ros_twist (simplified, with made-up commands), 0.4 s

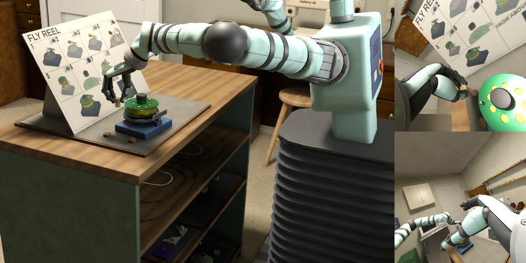R 384 -82 332, -33 93 -14, 85 36 40, 81, tips 13 -10 103, 18 89 104, 3 90 105. L 573 380 118, 0 1 -100, -95 -31 0, 9, tips 13 -28 105, 21 -50 106, 6 -50 105. Camera -154 1488 601, 37 -84 -40, -91 -42 3

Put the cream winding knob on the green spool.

right_twist: {linear: {x: 0.000, y: 0.000, z: 0.000}, angular: {x: 0.00, y: 0.00, z: 0.00}}
right_gripper: {position: 0.081}
right_thumb: {thumb_x: 0.000, thumb_y: 0.000, thumb_z: 0.000}
right_index: {index_x: 0.000, index_y: 0.000, index_z: 0.000}
right_middle: {middle_x: 0.000, middle_y: 0.000, middle_z: 0.000}
left_twist: {linear: {x: -0.075, y: -0.052, z: 0.041}, angular: {x: 0.00, y: -0.01, z: -1.01}}
left_gripper: {position: 0.000}
left_thumb: {thumb_x: 0.000, thumb_y: 0.000, thumb_z: 0.000}
left_index: {index_x: 0.000, index_y: 0.000, index_z: 0.000}
left_middle: {middle_x: 0.000, middle_y: 0.000, middle_z: 0.000}
